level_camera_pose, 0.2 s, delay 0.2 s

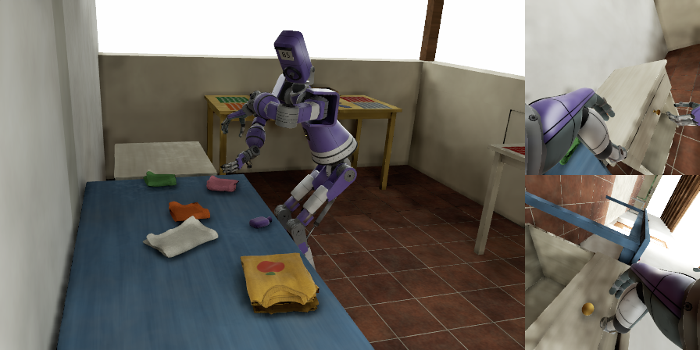R -179 838 2520, -95 24 -22, 22 0 -97, 46, tips 15 16 124, 21 77 125, 4 77 125, -13 78 122. L -120 576 2311, -13 99 4, 94 13 -30, 60, tips 15 -9 124, 21 -84 126, 4 -84 125, -12 -85 122. Base. Camera 1560, 1 32 95, 100 -5 0
R455710880405524478522500403046t500500500i500500500m500500500r500500500 L470644828487599504594513470060t500500500i500500500m500500500r500500500 B500500500

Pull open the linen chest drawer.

R447718877404511473527500404046m500499500
